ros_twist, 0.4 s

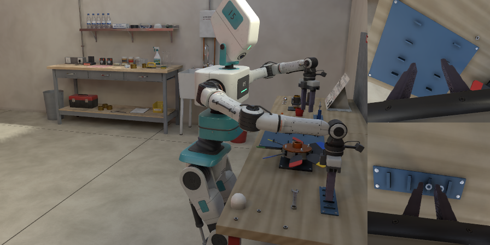R 587 -363 28, 0 0 -100, 10 -99 0, 26. L 409 400 184, 0 0 -100, 68 -74 0, 58. Base. Camera 615 -1723 651, -40 88 -26, 91 42 -1

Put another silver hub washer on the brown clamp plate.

right_twist: {linear: {x: 0.002, y: 0.000, z: -0.014}, angular: {x: 0.00, y: 0.00, z: 0.01}}
right_gripper: {position: 0.000}
left_twist: {linear: {x: 0.000, y: 0.000, z: 0.000}, angular: {x: 0.00, y: 0.00, z: 0.00}}
left_gripper: {position: 0.058}
cmd_vel: {linear: {x: 0.000, y: 0.000}, angular: {z: 0.000}}
